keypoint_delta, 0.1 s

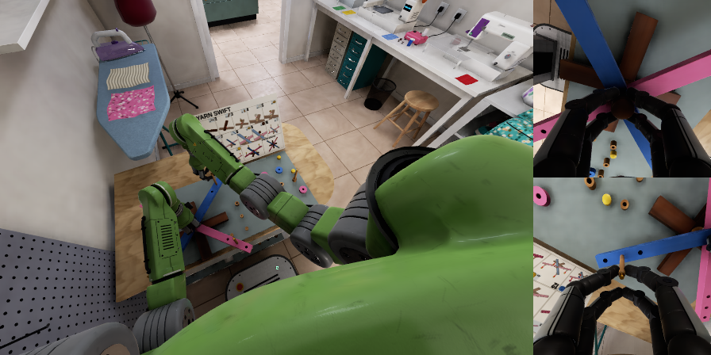R -244 639 402, -1 100 2, -53 1 -85, 4, tips 18 -10 146, 18 10 146, -18 6 145, -18 -5 145. L -300 707 206, 1 100 0, -69 0 73, 8, tips 19 12 147, 18 -11 146, -18 -10 145, -18 10 146. Base. Camera 811, 0 86 51, 100 0 0

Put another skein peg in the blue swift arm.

R500506500497500496502500503t500511495i500484493m500486494r500514494 L500500500504501494493501506t499498499i502505498m502502499r502497499 B500500500
